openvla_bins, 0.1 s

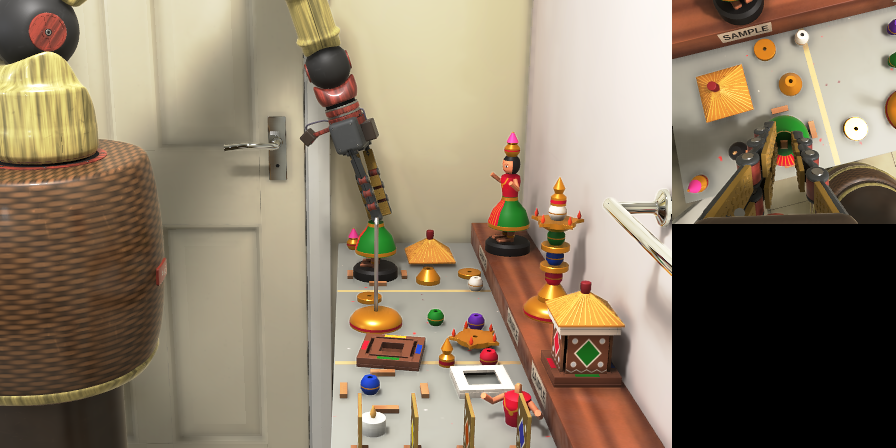R 75 -29 1739, 32 93 20, -21 28 -94, 17. Camera 591, -1 -96 -28

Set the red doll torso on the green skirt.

128 126 127 129 128 128 43
